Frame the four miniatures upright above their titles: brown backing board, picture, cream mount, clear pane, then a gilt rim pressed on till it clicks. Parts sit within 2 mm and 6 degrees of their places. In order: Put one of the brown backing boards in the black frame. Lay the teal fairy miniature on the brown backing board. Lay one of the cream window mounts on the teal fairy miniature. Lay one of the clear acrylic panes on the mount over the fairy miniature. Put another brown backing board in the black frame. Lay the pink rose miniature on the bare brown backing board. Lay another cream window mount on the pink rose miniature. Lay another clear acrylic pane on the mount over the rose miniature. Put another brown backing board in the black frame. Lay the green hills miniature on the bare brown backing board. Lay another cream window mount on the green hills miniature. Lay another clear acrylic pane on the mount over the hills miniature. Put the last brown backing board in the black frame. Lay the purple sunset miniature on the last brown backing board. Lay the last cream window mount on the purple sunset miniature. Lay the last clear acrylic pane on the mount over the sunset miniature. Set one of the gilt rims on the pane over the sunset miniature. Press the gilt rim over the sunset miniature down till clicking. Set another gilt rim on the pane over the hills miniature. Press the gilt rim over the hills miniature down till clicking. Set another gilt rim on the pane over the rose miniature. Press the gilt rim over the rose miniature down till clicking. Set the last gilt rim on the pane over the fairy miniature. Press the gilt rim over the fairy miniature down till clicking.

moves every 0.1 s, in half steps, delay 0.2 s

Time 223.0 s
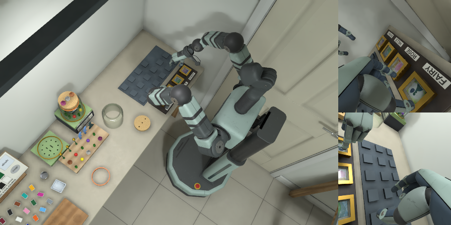C566 R559844474500600500400500490025t513513605i512565605m505537562r492534556e610745444 L543861430499600500443499418040t512496604i512424606m505464562r492466556e552756380

L530432481t501508499i501493498
L531446478
L529458479
L521472486i500499500
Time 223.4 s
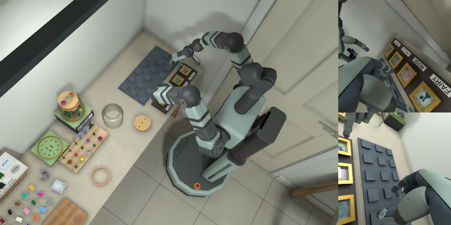C566 R559844474500600500400500490025t513513605i512565605m505537562r492534556e609745444 L547846427499600500443499418059t513509604i513413604m505464562r492466556e560746373

L514484490
L507492494
hold
hold
